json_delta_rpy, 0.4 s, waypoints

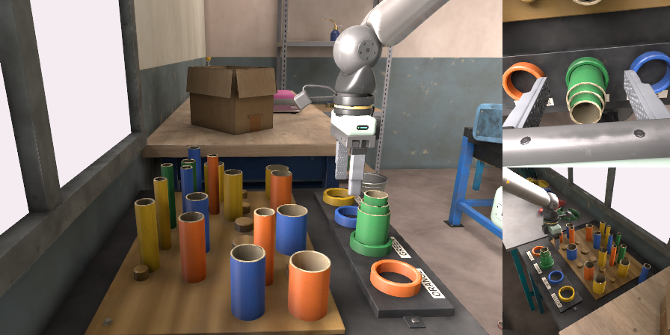R 523 70 141, -1 1 -100, 0 -100 -1, 76. Base. Camera 723 696 363, -4 -95 -30, -100 4 0

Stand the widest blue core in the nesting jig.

{"arm": {"position": {"x": 97.2, "y": -9.5, "z": -33.6}, "rotation": {"roll": -0.4, "pitch": -0.2, "yaw": 0.0}}, "base": {"forward": 0.0, "left": 0.1, "turn_left": 0.0}}
